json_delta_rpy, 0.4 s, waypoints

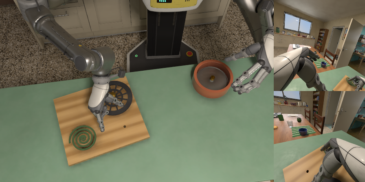R 671 -278 100, 25 37 -89, 78 -63 -4, 73, tips 9 -10 133, 16 111 135, 7 47 80, -11 43 71. L 636 111 344, 12 -78 -61, -97 2 -23, 104, tips 9 10 133, 25 -112 135, 6 -113 135, -11 -113 131. Camera 1055 -160 1025, -47 -2 -88, 2 100 -3

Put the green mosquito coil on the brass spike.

{"right": {"position": {"x": 47.0, "y": -105.2, "z": -11.3}, "rotation": {"roll": -2.1, "pitch": 1.2, "yaw": -11.0}, "thumb": {"thumb_x": 0.3, "thumb_y": -0.1, "thumb_z": 0.1}, "index": {"index_x": 0.0, "index_y": 2.0, "index_z": -0.1}, "middle": {"middle_x": 0.0, "middle_y": 0.0, "middle_z": 0.1}, "ring": {"ring_x": 0.0, "ring_y": -0.1, "ring_z": -0.6}}, "left": {"position": {"x": 0.0, "y": -0.2, "z": 0.0}, "rotation": {"roll": 0.0, "pitch": -0.1, "yaw": 0.0}}}
